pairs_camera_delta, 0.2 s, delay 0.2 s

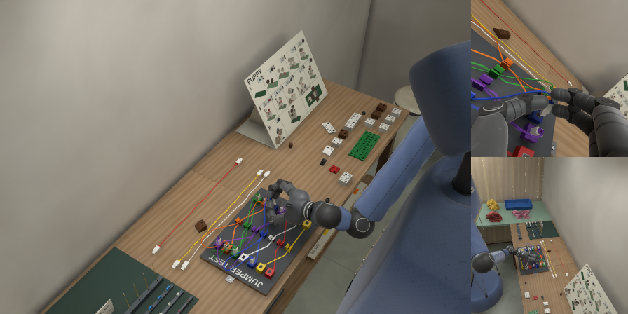R 113 140 1826, -61 -13 78, 29 -96 7, 4, tips 0 -13 159, 15 11 159, -15 15 161. Base. Camera 1445, -1 -72 -69

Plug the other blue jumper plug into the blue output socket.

position x=+4 y=-1 z=+0 rotation rx=+2.6 ry=-2.9 rz=+10.5 grip=-4 thumb thumb_x=+0 thumb_y=+2 thumb_z=-1 index index_x=+0 index_y=+1 index_z=+0 middle middle_x=+0 middle_y=-5 middle_z=-2 | base forward=+0 left=+0 turn_left=+0.0
